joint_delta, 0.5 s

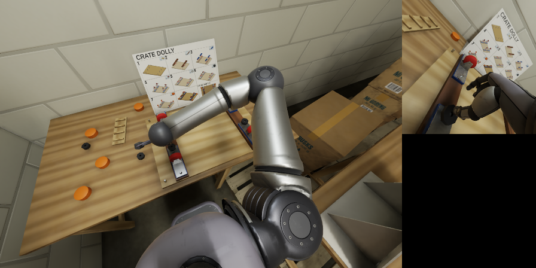R joints 108 30 66 124 -121 -82 114, 444 -20 96, 0 0 -100, 96 -27 0, 28, tips 13 11 105, 13 67 106, 5 37 62, -9 34 55. Torso joints 734. Base. Head -23 57. Camera 115 -28 593, 50 -21 -84, -39 -92 0

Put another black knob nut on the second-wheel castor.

R449338529354470670288501t500500500i500500500m500500500r500500500 B500500500
